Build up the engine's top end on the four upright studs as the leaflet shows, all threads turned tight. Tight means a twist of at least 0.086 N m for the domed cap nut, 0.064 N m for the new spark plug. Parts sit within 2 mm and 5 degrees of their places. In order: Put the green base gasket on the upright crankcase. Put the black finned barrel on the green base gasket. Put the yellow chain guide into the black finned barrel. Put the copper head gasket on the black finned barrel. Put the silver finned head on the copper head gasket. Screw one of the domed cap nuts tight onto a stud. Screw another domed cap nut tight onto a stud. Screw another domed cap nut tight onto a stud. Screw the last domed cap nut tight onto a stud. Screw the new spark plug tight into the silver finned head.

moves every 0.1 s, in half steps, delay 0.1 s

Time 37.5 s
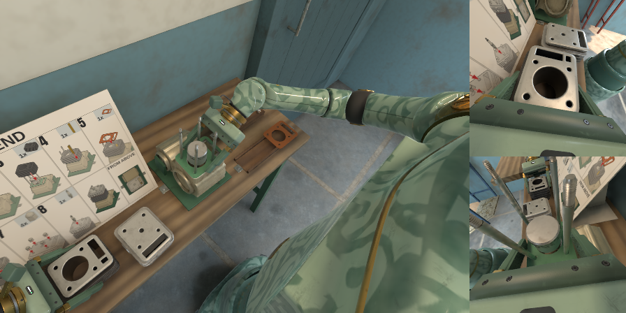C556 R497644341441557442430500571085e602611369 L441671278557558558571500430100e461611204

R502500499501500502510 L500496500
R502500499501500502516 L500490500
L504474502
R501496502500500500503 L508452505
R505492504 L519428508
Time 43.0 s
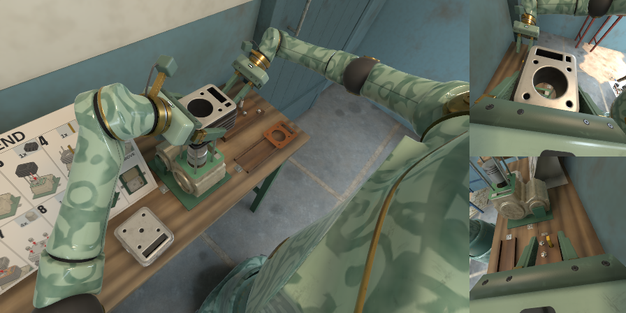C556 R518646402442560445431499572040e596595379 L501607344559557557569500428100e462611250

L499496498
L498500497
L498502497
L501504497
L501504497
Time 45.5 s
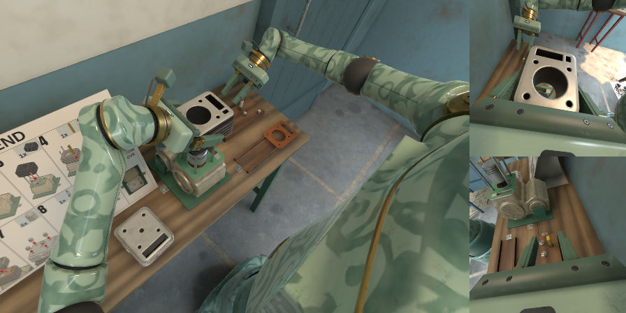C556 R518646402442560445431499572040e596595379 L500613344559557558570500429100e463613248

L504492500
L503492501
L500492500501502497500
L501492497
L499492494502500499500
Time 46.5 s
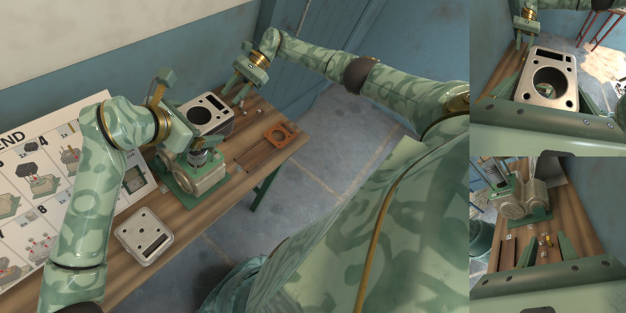C556 R518646402442560445431499572040e596595379 L500613344559556558570500428100e463613248

L504494500
L504494502
L502494499
L500494496
hold
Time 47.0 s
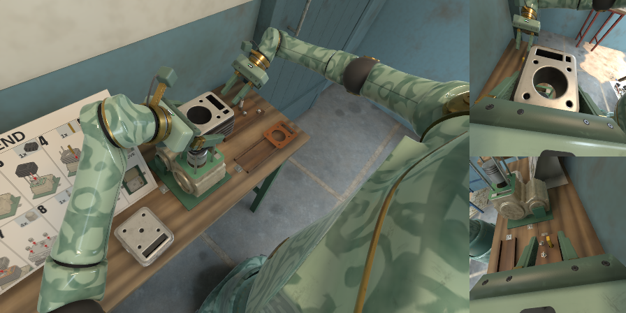C556 R517646402442560445431499572040e596595379 L500613344559557557570499428100e463612248

hold
L501494497
hold
hold
L503492501
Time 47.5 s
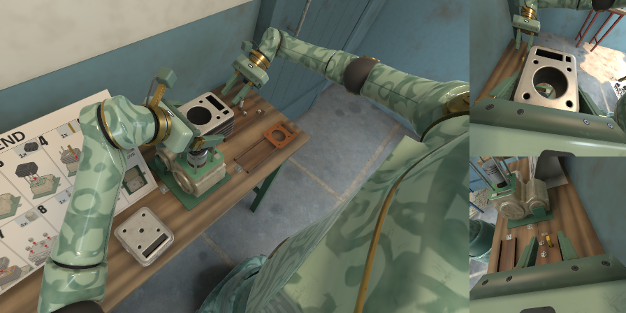C556 R518646402442560445431499572040e596595379 L500613344559557557570499428100e463613248

L504490502500502500500
L502490499
L501492497
L501494495
L502494492
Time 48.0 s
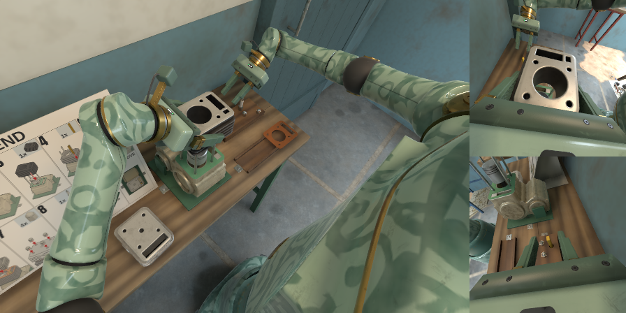C556 R518646402442560445431499572040e596595379 L500613344559557556569499428100e462612249

L505492492
L507492496
L505492497
L503492498501500497500
L499492498
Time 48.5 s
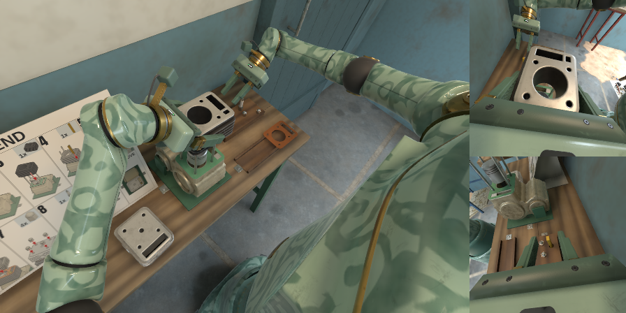C556 R517646402442560445431499572040e596595380 L500613344559558557570500428100e462612248

L497494499
L496494498
hold
hold
L502494496
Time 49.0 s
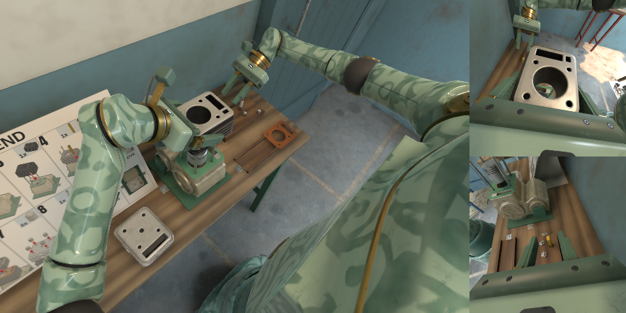C556 R518646402442560445431499572040e596595379 L500613344559557557570499428100e462612248

L506494494
L508494493
L504494495
L502494496
L501494497
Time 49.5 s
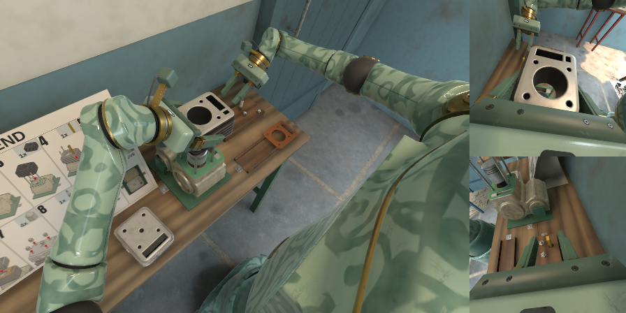C556 R517646402442560445431499572040e596595379 L500613344559557557570500428100e462612248

hold
hold
hold
hold
L502492496
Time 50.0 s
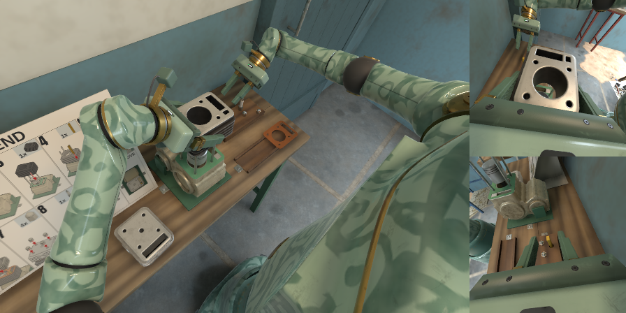C556 R518646402442560445431499572040e596595379 L500613344559557557570499428100e462612248

hold
hold
hold
L502496496
L502498496
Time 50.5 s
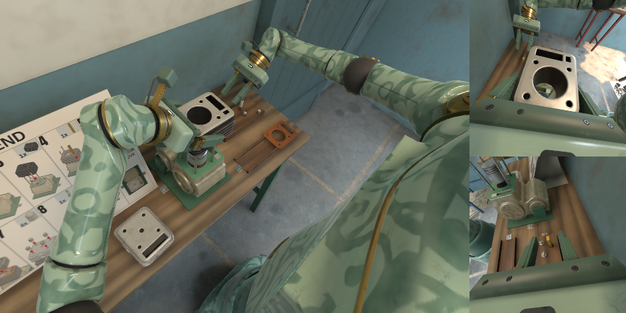C556 R518646402442560445431499572040e596595379 L500613344559557557570499428100e462612248

L502500496
L502500496
L502500496
L502500496
L502500496
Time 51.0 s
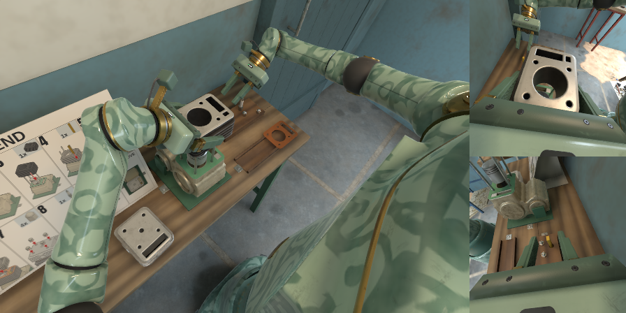C556 R518646402442560445431499572040e596595379 L500614344559557557570500428100e463613248

L502500496
L502500496
L502500496
L502500496
L502500496
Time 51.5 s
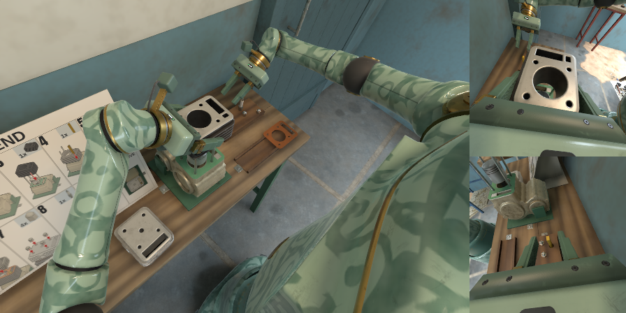C556 R518646402442560445431499572040e596595379 L500616344559557557570500428100e463613247

L502502496
L502502496
L502500496
L502500496
L502500496
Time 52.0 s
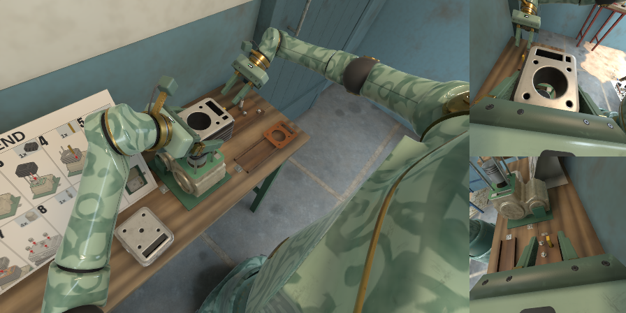C556 R518646402442560445431499572040e596595379 L500618344559557557570500428100e463614247

L502500496
hold
L502496496
L502498496
hold
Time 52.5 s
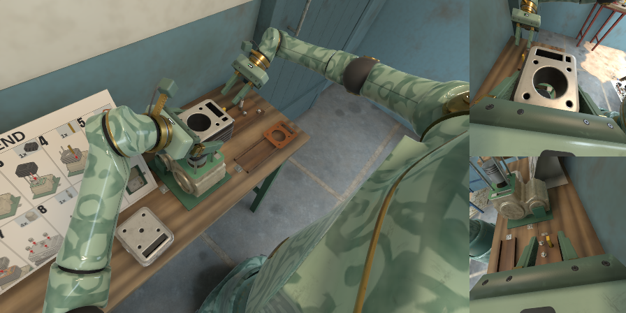C556 R518646402442560445431499572040e596595379 L500619344559557557570500428100e464614246

L502498496
L502498496
L502500496
L502500496
L502500496
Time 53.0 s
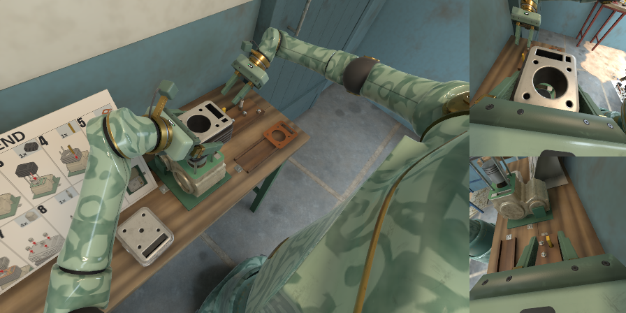C556 R518646402442560445431499572040e596595379 L500620344559557557570500428100e464615246

L502498496
L502498496
L502500496
L502500496
L502500496
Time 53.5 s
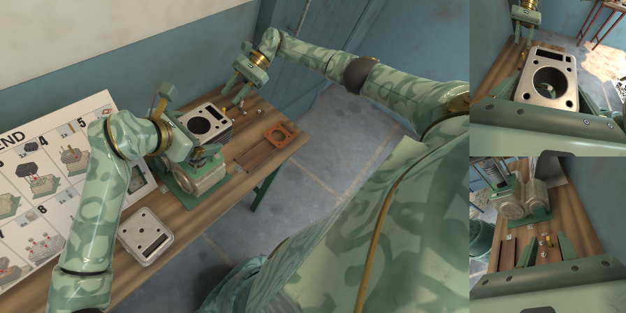C556 R518646402442560445431499572040e596595379 L500621344559557557570500428100e464615246

L502500496
L502500496
L502498496
L502498496
L502498496
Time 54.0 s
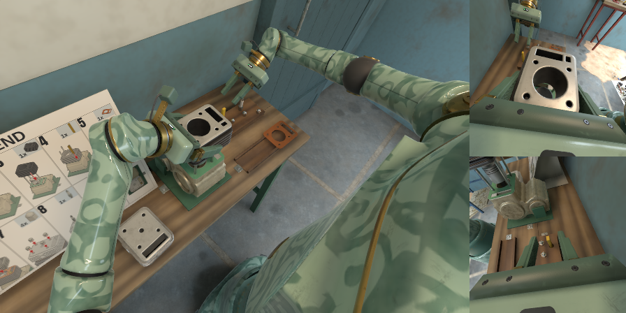C556 R518646402442560445431499572040e596595379 L500623344559557557570500428100e465616245

L502500496
hold
L503498498
hold
L502498496
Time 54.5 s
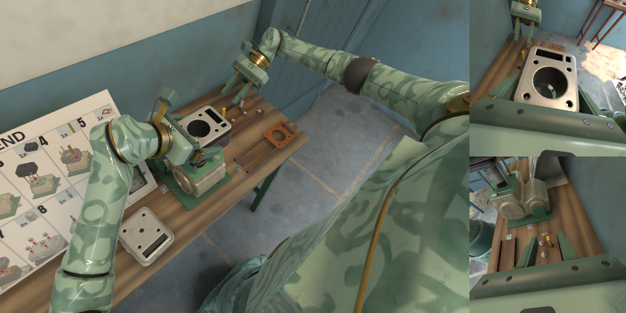C556 R517646402442560445431499572040e596595379 L500624344559557557570499428100e465616245

L502498496
L502498496
L502498496
hold
L503498498
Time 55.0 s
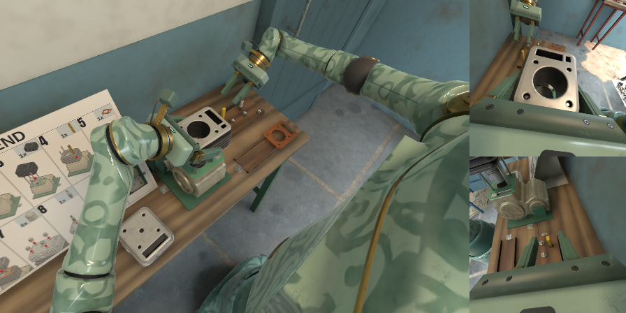C556 R518646402442560445431499572040e596595379 L500625344559557557570500428100e465617245

L503498498
L502498496
L502498496
L502500496
hold
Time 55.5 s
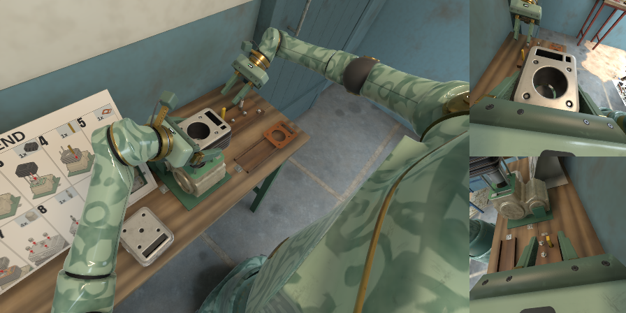C556 R518646402442560445431499572040e596595379 L500626344559557557570500428100e466617244

L503498498
L503500498
L503500498
L502498496
L502498496
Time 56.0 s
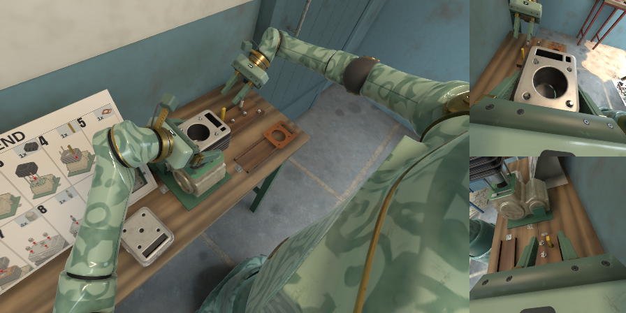C556 R517646402442560445431499572040e596595379 L500628344559557557570499428100e466617244

L502500496
hold
L503496498
L503496498
L503498498
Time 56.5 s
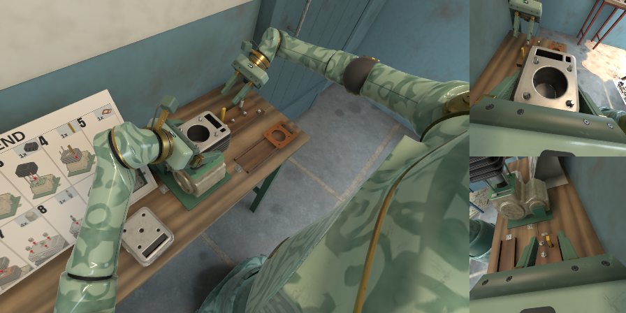C556 R518646402442560445431499572040e596595379 L500628344559557557570500428100e466618244

L503498498
L502498496
L502498496
L503498498
L503498498
